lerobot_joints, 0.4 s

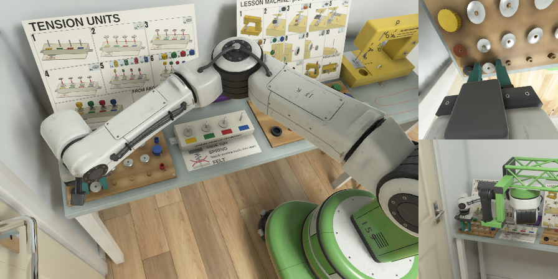R joints 69 84 -103 91 84 -77 111, 830 -297 18, 0 1 -100, -100 -5 0, 34. Torso joints 374. Base. Camera 722 42 704, -26 -49 -83, -95 30 12
{"j1.pos": 69.0, "j2.pos": 84.1, "j3.pos": -103.1, "j4.pos": 90.7, "j5.pos": 84.0, "j6.pos": -76.9, "j7.pos": 110.5, "grip.pos": 36, "t1.pos": 374.3, "forward.pos": 0.0, "left.pos": 0.0, "turn_left.pos": 0.0}

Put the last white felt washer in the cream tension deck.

{"j1.pos": 68.9, "j2.pos": 84.0, "j3.pos": -103.2, "j4.pos": 90.6, "j5.pos": 84.0, "j6.pos": -76.9, "j7.pos": 110.5, "grip.pos": 24, "t1.pos": 374.3, "forward.pos": -0.2, "left.pos": -0.1, "turn_left.pos": 0.0}
